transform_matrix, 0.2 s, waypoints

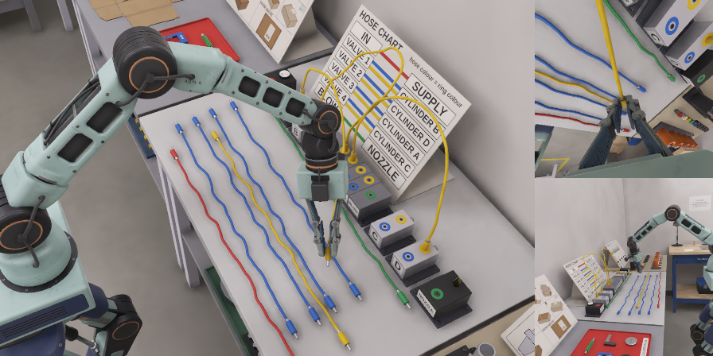R 573 -189 87, -10 -43 -90, 80 -56 19, 12. Base. Camera 149 -757 1121, 29 58 -76, 90 -44 0
matrix: 0.587 0.804 -0.095 0.573 0.702 -0.564 -0.435 -0.189 -0.403 0.188 -0.896 0.087; gripper: 0.012
base: 0.000 0.000 0.000

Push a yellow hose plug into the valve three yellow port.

matrix: 0.753 0.656 0.055 0.578 0.642 -0.712 -0.285 -0.157 -0.148 0.249 -0.957 0.117; gripper: 0.006
